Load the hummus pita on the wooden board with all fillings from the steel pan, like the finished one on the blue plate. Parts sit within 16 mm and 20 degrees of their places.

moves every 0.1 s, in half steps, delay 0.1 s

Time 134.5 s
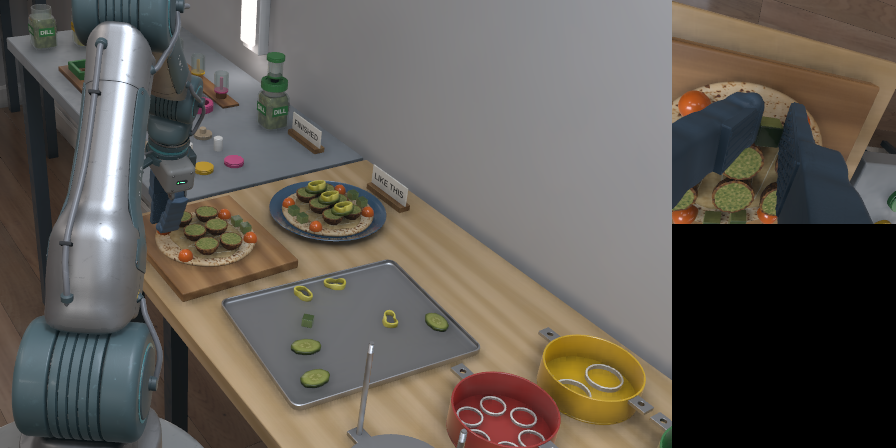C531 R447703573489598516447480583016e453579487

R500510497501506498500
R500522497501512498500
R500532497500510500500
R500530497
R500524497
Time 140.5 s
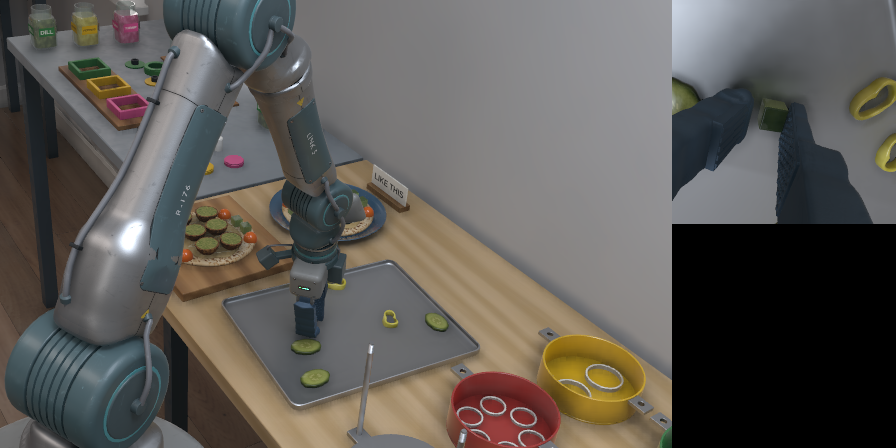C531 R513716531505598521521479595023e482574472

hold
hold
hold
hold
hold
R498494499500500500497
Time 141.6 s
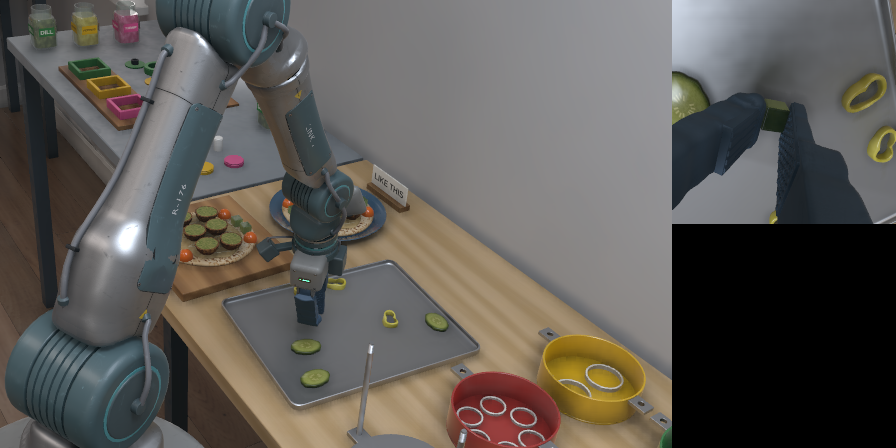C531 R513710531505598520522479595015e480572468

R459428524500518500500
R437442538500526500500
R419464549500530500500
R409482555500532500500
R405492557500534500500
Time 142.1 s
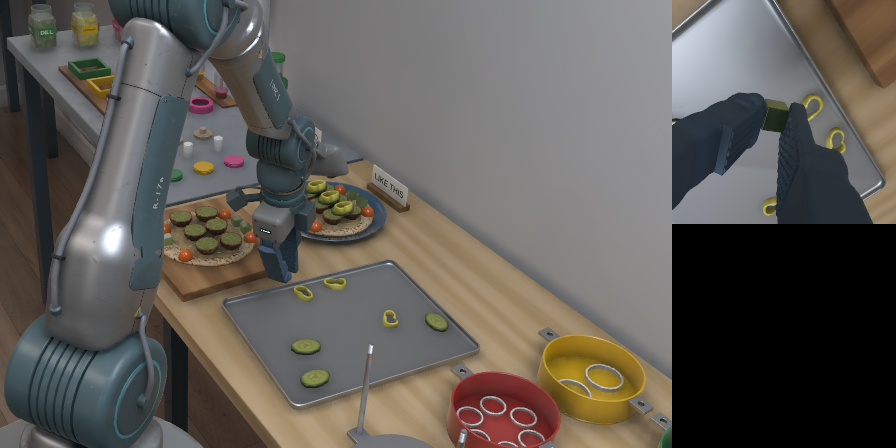C531 R497698542509598519542479588015e468568466

R405498557500534500500
R405498557502534501500
R407498555502534501500
R408500553502532501500
R408506553502532501500
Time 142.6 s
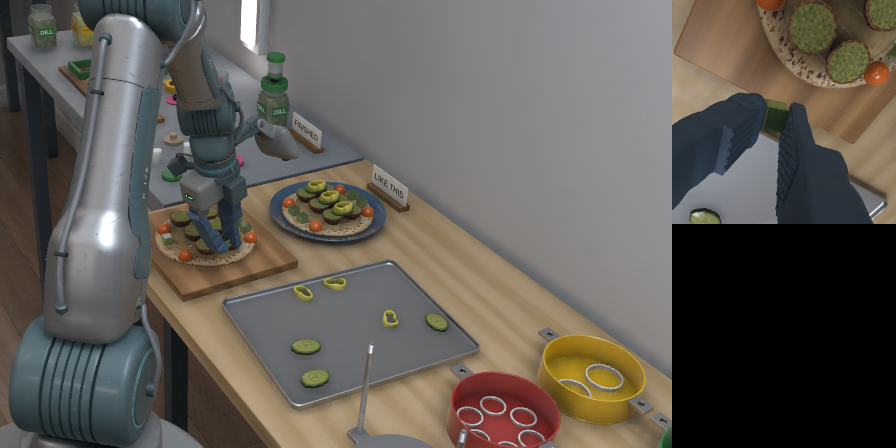C531 R473698557515598515566479572015e457572476

R415510551502532501500
R425514544502532501500
R443516533500526503500
R463512520499518502500
R480506510500510500500
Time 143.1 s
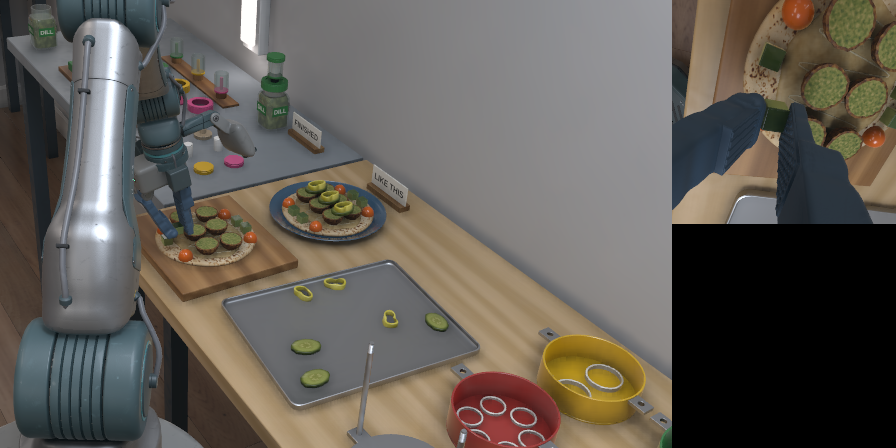C531 R456702567518598511582479554015e449579486

hold
R498498499502500501500
hold
R500498497
hold
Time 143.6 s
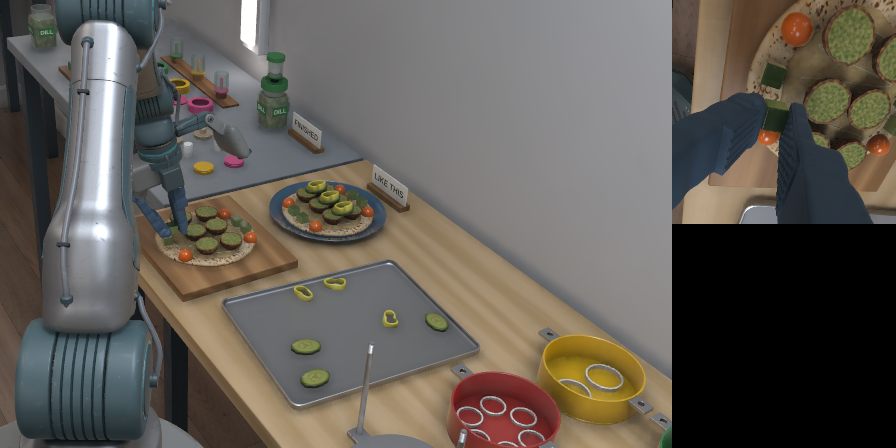C531 R455703568518598511582479553015e448579487

hold
R502508497500492500500
R504520498500484500500
R502530497500486500500
R501530498
R501524496
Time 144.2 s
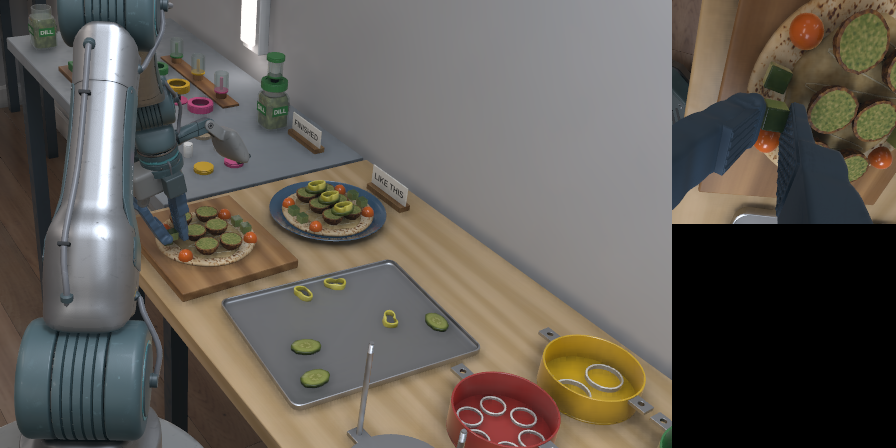C531 R455708568517598512578479559015e449581489

R501516496
R501506496
hold
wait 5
R501498498500500500514
hold
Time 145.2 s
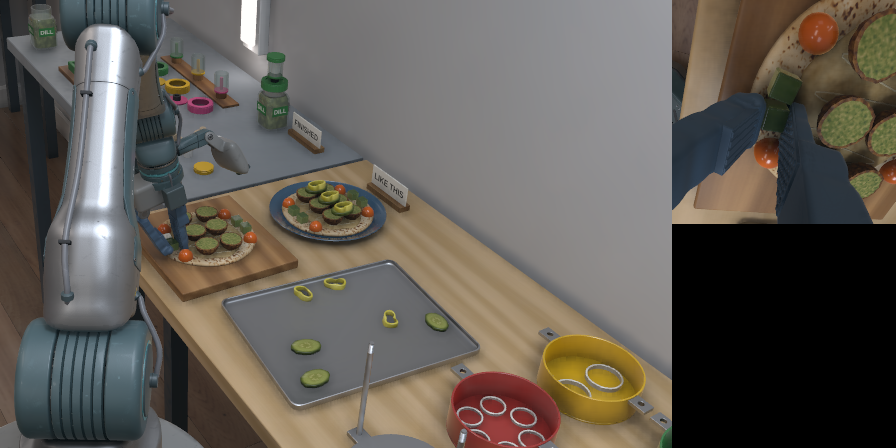C531 R455711568517598512578479559015e449582490

hold
hold
hold
R501496496
R501494496
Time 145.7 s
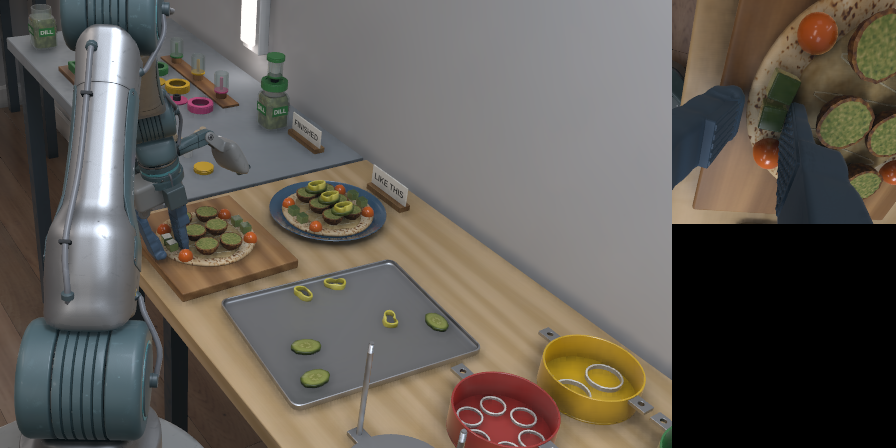C531 R455711568517598512578479559029e449582491

R501488498
R503472500
R501452498
R506442492
R514450481
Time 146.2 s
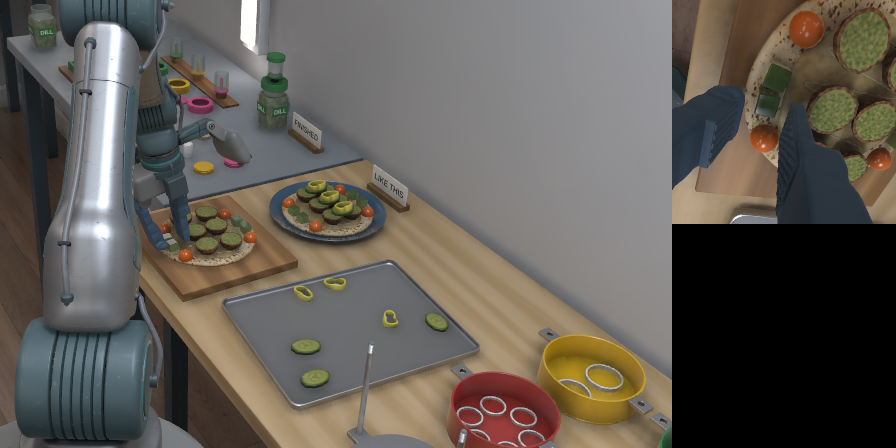C531 R456703567517598512578479559029e449579486

R534466465499500502500
R555478443
R569486427498500503500
R575492419
R577498417498500503500
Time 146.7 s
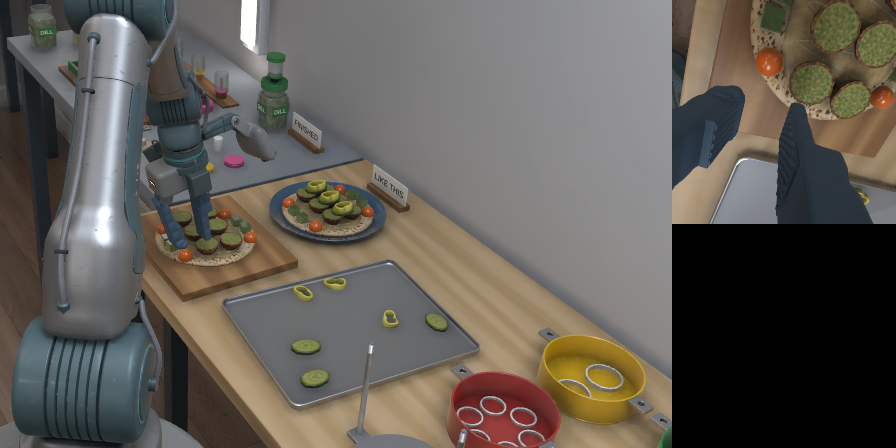C531 R469698553515598511578481559029e456571475

R577498420
R578498419498500503500
R578496419
R579498417496500502500
R578498419
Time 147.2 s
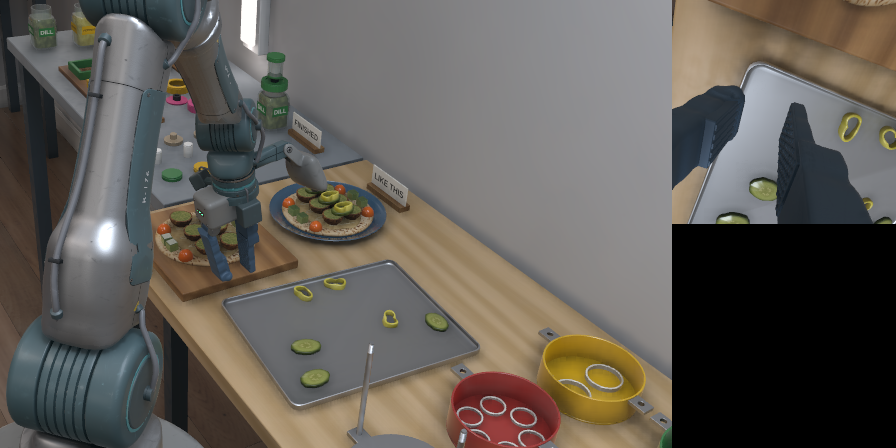C531 R489698533512599510579485560029e464566463

R578498419497500500500
R577496417496500502500
R578502419
R577516420497500500500
R573530425497500500500
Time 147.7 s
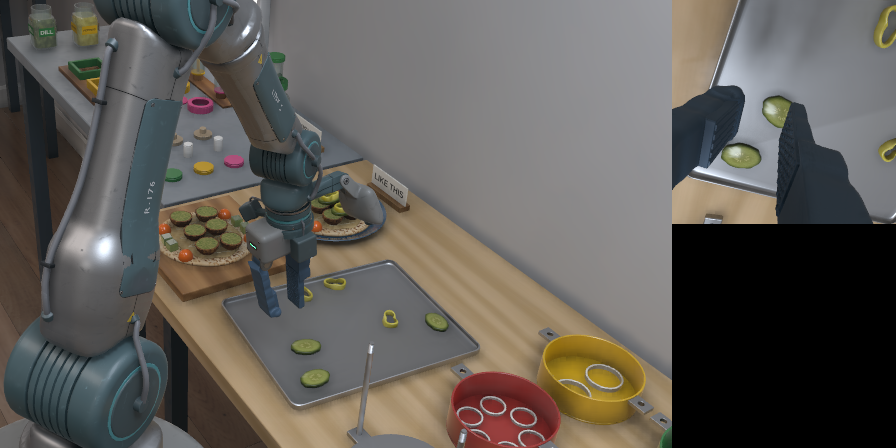C531 R509700513510599508579487560029e471564454

R563542435496500502500
R548544449
R531540466
R517524480
R506510492
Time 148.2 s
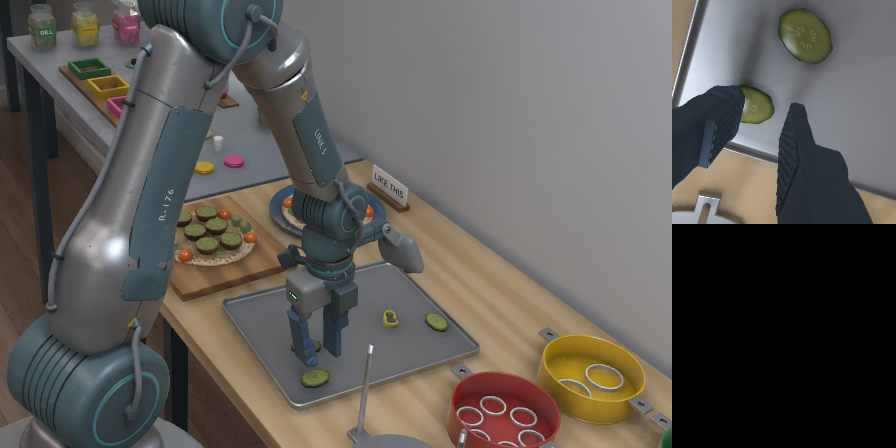C531 R520710502508599506579490561029e480567456

R501500498500500500500
hold
R498498499
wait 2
R497498500
hold
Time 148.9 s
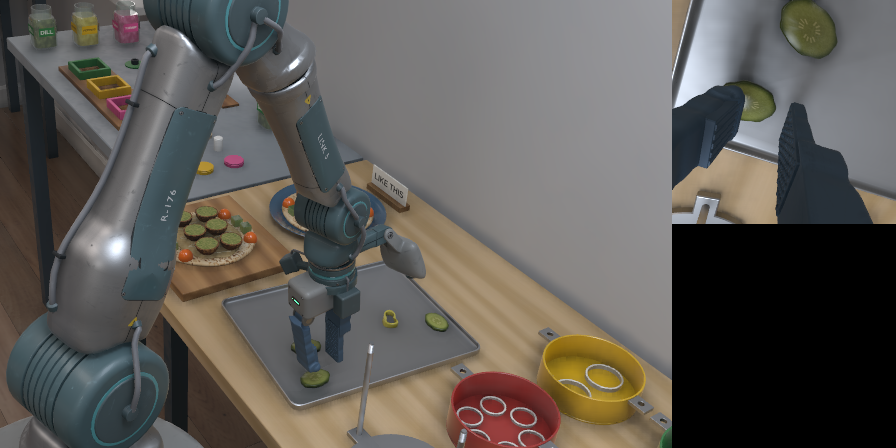C531 R520710501508599506579490561029e480567457

R497498500
hold
hold
hold
R498498499500500500521
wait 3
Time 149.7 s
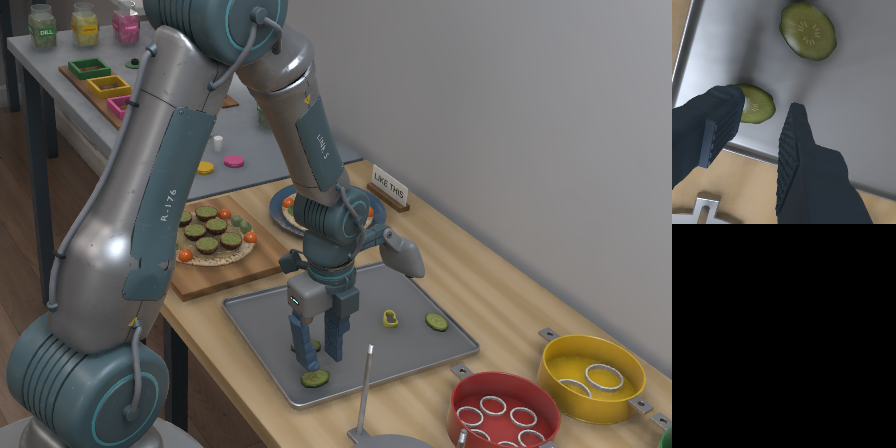C531 R520710502508599506579490561035e480567457

hold
hold
R499502494
R500512490500498500500
R500520490
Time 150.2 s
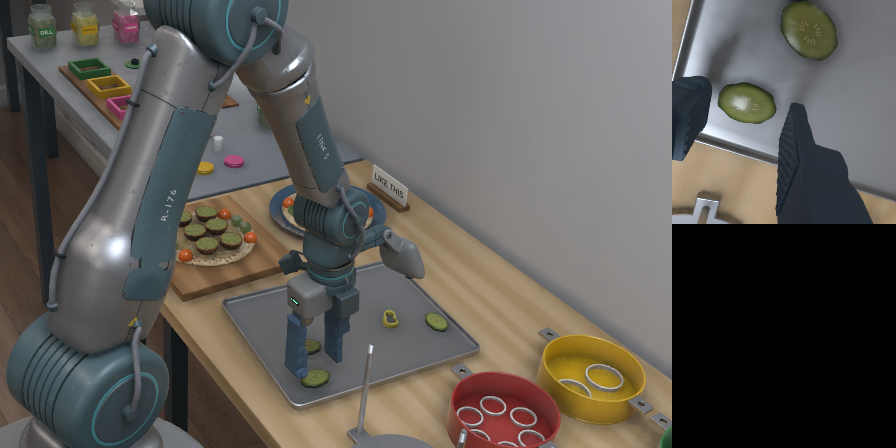C531 R520711501508599506579490561050e481567457

R499524494
R500520497
R497516498
R497510498
hold
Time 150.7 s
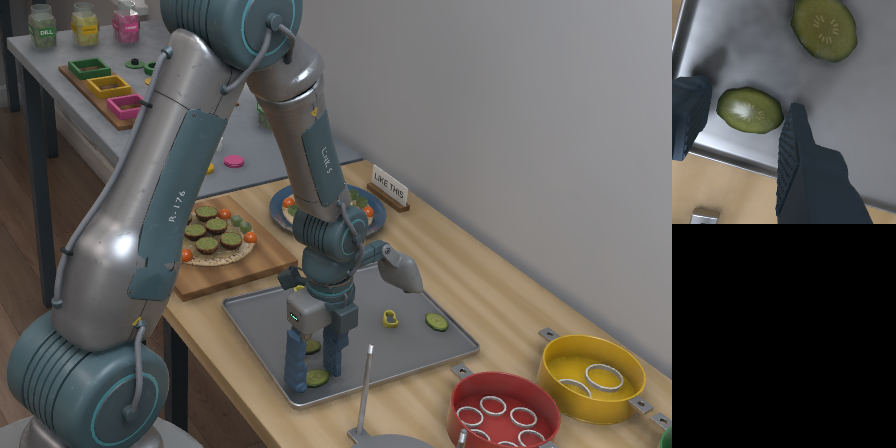C531 R520716500508599506578490561050e484569460

hold
hold
R498498499500500500492
hold
hold
hold
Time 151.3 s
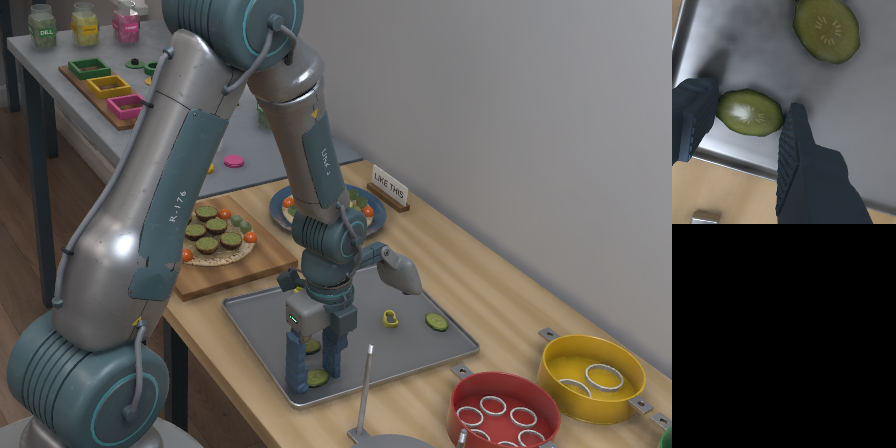C531 R520717500508599506578490561045e484569461

hold
R498498499500500500497
hold
hold
R500492497
R500484497
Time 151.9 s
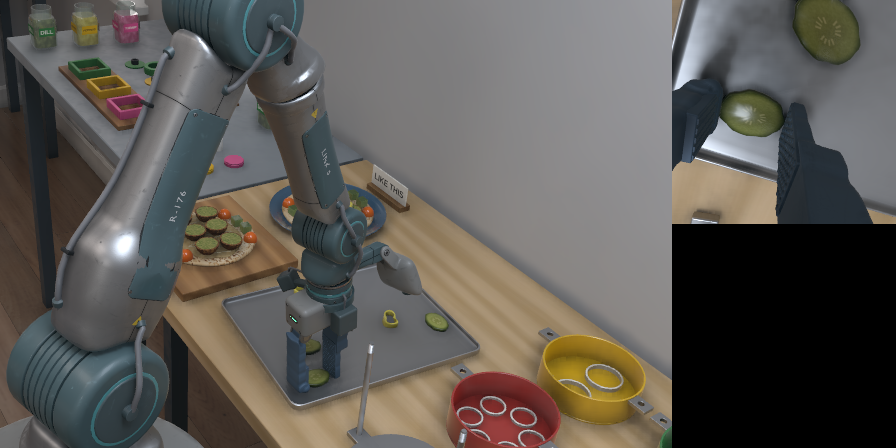C531 R520717500508599506578490561043e484569460

R498472499
R499460502
R490440513
R481426528
R465430554
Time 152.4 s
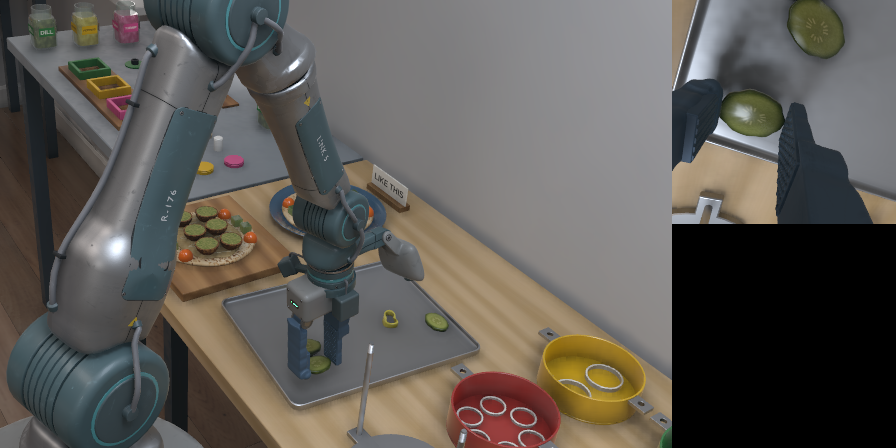C531 R519707502508599506578490561043e476565454

R453448577500502500500
R443472593
R440488597500502500500
R438496596
R438498596502502501500
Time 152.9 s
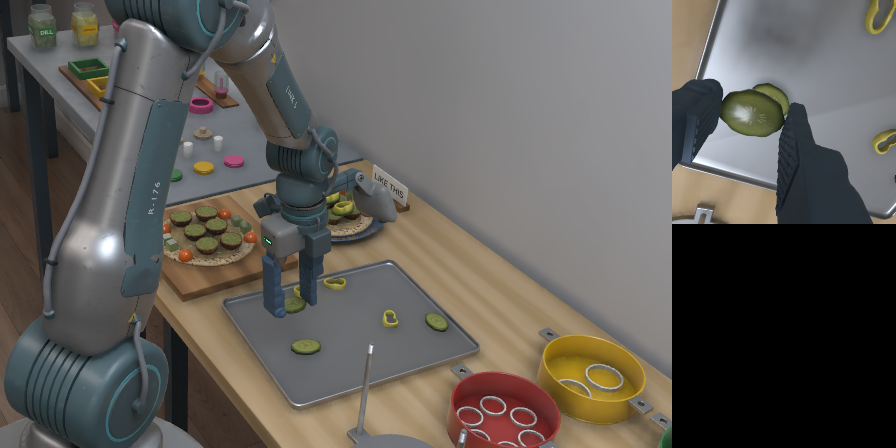C531 R507698523509599505579490560043e470566461

R438498596
R440500597502502501500
R440500597502502501500
R440500597502502501500
R441502596
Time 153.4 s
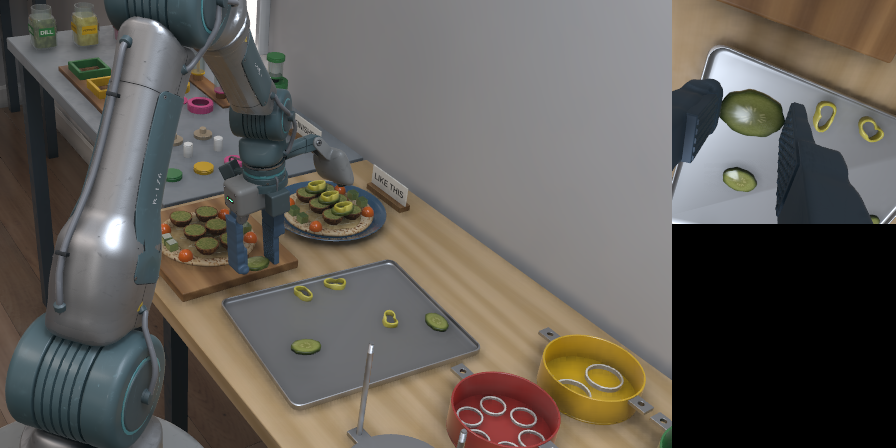C531 R491697548509599505580490559043e466572476

R442508594502502501500
R448514583
R457516568
R471514546
R482510527
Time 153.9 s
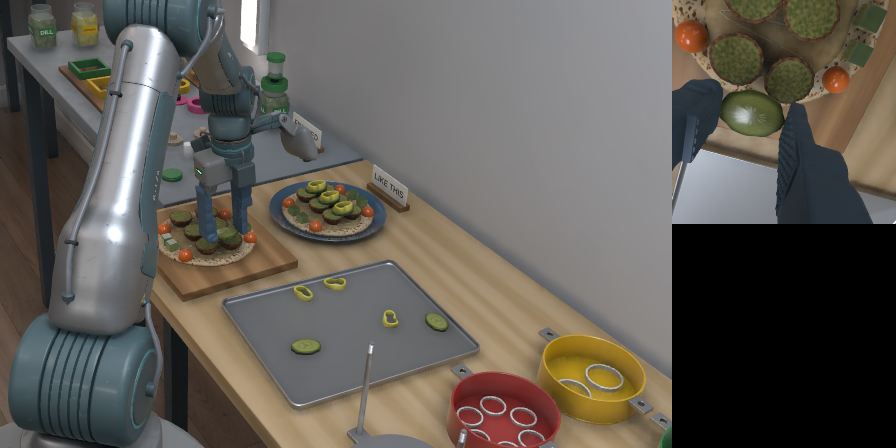C531 R478701569509600505581490558043e461582490

R493504512
R498500503503502500500
hold
hold
hold
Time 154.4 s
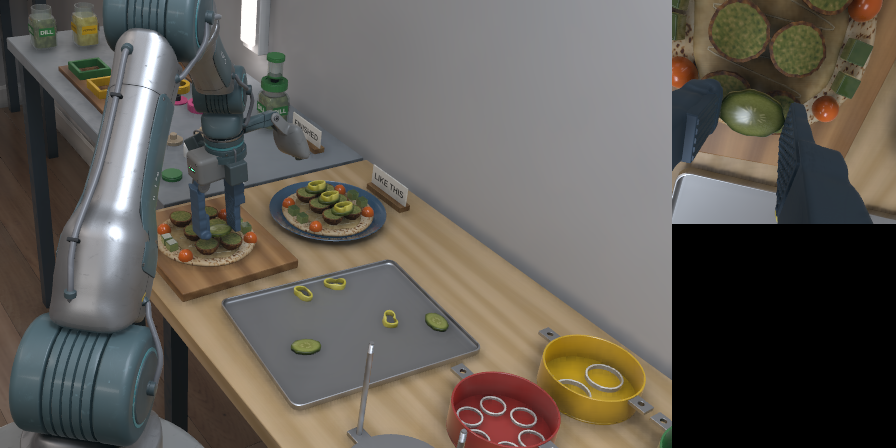C531 R476702572509599506581489557043e461583491

hold
hold
R504496495
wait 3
R501506498
R501514498
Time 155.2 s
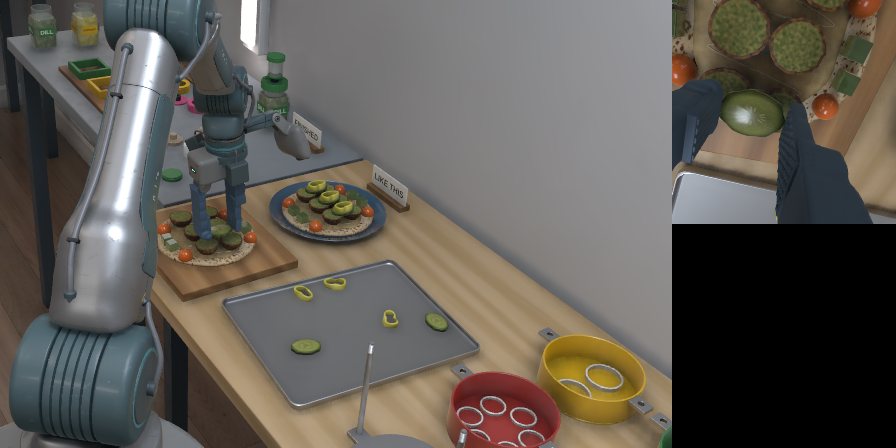C531 R477702572509599506581489557043e461583491

R501518496
R501514496
R500506497
hold
hold
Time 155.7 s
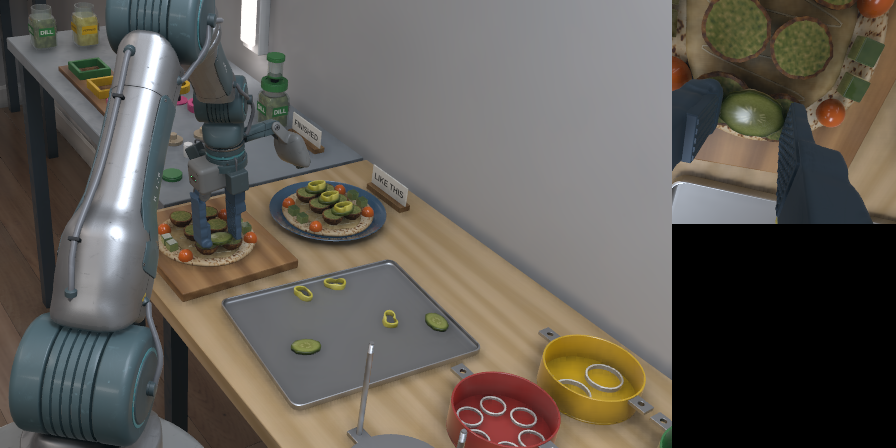C531 R477706572509599506581489557043e461584492

hold
R500496497500500500506
hold
hold
hold
